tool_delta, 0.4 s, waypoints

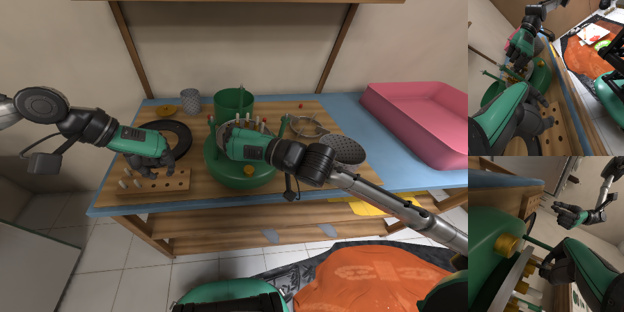R 0 296 335, -26 26 93, -97 -2 -26, 0, tips 15 38 125, 16 57 126, 7 45 63, -10 43 56, -22 42 51. L -172 333 232, -1 100 0, -96 -1 -28, 10, tips 15 -29 124, 15 -65 125, 6 -44 74, -10 -40 66, -22 -39 60. Base. Head -6 40. Camera 447, 1 75 66, 100 -2 0

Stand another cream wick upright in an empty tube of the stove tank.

R510500503500500500501t502509497i502492498r500500500l501500500 L500500500500500500501t500501500i500500500m500500500r500500500l500500500 B500500500 E500500
